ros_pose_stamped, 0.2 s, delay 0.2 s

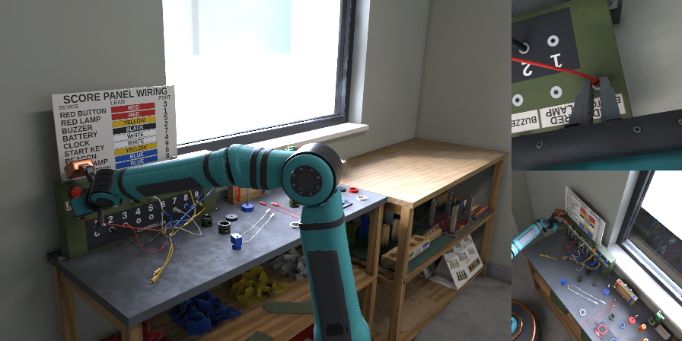R 789 386 1000, 82 12 -57, -15 99 0, 10. Camera -525 738 1508, 76 -58 -28, -61 -80 1
pose: {position: {x: 0.7887, y: 0.3858, z: 1.0005}, orientation: {x: -0.066, y: 0.882, z: 0.036, w: 0.465}}
gripper: {position: 0.0100}

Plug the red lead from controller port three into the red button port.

pose: {position: {x: 0.7879, y: 0.3857, z: 1.0007}, orientation: {x: -0.063, y: 0.883, z: 0.033, w: 0.465}}
gripper: {position: 0.0209}
